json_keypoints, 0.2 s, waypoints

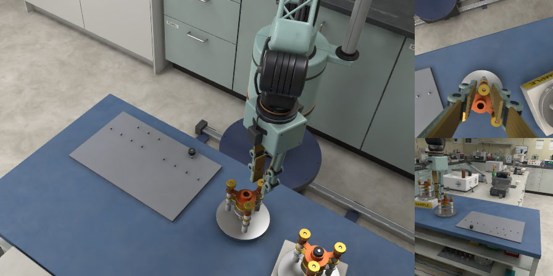R 801 85 1010, 0 0 -100, 61 79 0, 33. Base. Camera 1555 172 1939, -65 -21 -73, -34 94 4
{"arm": {"points": [800.7, 84.4, 1130.2, 784.7, 63.6, 1010.2, 817.1, 105.5, 1010.3]}, "base": [0.0, 0.0, 0.000]}

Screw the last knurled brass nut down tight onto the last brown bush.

{"arm": {"points": [800.7, 84.4, 1130.2, 792.6, 59.4, 1010.2, 809.2, 109.7, 1010.3]}, "base": [0.0, 0.1, 0.000]}
